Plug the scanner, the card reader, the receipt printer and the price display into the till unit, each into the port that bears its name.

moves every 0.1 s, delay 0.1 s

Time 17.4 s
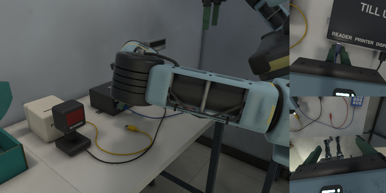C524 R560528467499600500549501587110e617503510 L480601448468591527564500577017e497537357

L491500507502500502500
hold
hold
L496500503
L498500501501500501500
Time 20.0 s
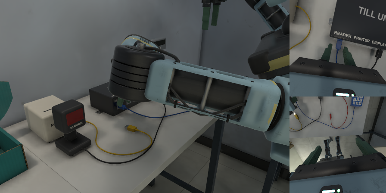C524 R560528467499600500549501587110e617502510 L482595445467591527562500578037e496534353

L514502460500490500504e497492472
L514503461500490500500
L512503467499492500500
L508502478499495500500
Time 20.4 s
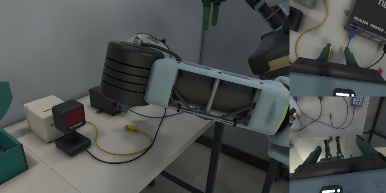C524 R560528467499600500549501587110e617502510 L488594428463590522551499586045e494530341

L504502488499497499500
hold
L500500499
L500500500500500500500
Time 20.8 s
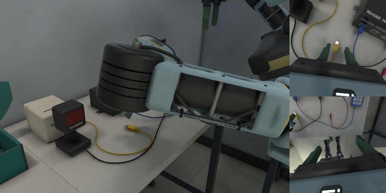C524 R560528467499600500549501587110e617502510 L490594422463591519546500589045e494530336

hold
hold
L500509499500500500496
L500518499500501500489
L500524499e498510501
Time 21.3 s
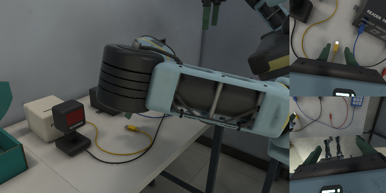C524 R560528467499600500549501587110e617502510 L490597421463591519547500589036e494533337

L500526500500501500500e498511503
L500523500e498510503
L499516500
L500508500
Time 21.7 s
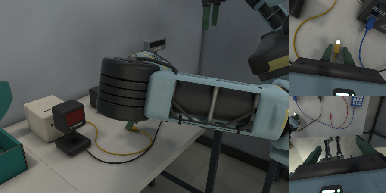C524 R560528467499600500549501587110e617503510 L490606421463591520548500588034e493536338

L500502500
hold
L500500500500500500466
hold
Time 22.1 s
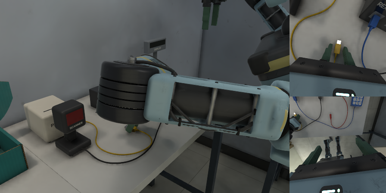C524 R560528467499600500549501587110e617503510 L490608421463591520548500588033e493537338

hold
hold
hold
hold
L500494502
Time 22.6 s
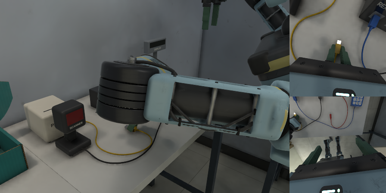C524 R560528467499600500549501587110e617503510 L490608421463591520548500588017e493537338

L501486504
L502475510
L504470517500501500500
L509477530500505500500e505488525
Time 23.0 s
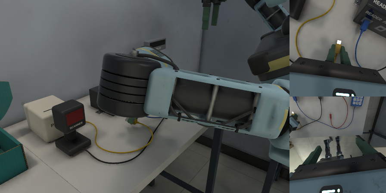C524 R560528467499600500549501587110e617503510 L490600425463591520548500588017e494534339

L514490540500509500500e506494534
L516499544500511500500e507499537
L514503543500510500500
L506507537500507500500
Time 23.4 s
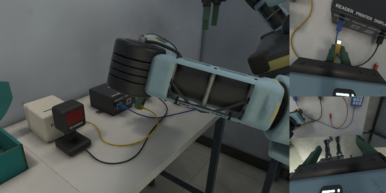C524 R560528467499600500549501587110e617502510 L497597444466591525560500580017e497532356

L498511528501505500500
L492509519
L489506512
L489503508
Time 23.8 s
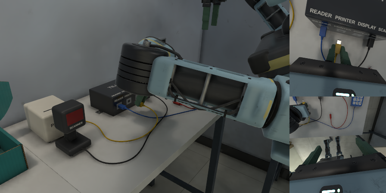C524 R560528467499600500549501587110e617502510 L495601454468591527564500577017e499536364

L492501507
L495499504
hold
hold
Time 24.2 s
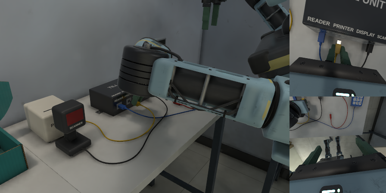C524 R560528467499600500549501587110e617502510 L492601456468591527564500577017e499537365

hold
hold
L498501502
L496502503
L495501503
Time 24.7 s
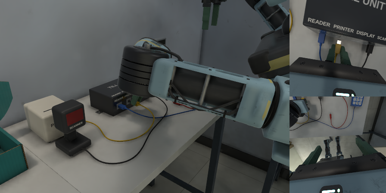C524 R560528467499600500549501587110e617502510 L492601456468591527564500577017e499537365

L495500503
L495500504
L495501505500500501500
L493500505
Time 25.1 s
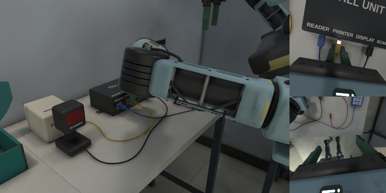C524 R560528467499600500549501587110e617502510 L490601457468591527564500577017e500538366

L492500506501500501500
L492501506
L491501507e502499504
L492501506
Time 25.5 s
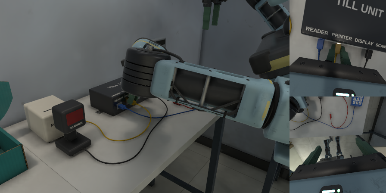C524 R560528467499600500549501587110e617502510 L488601459467590527564500577017e500539368

hold
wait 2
L495501503
L497501501501500501500
L499500500
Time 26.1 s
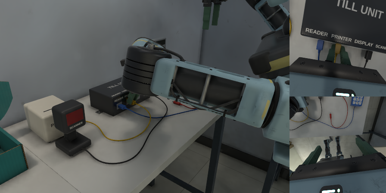C524 R560528467499600500549501587110e617502510 L488601459467591527564500577017e501538368

L501500498500500500500
hold
hold
hold
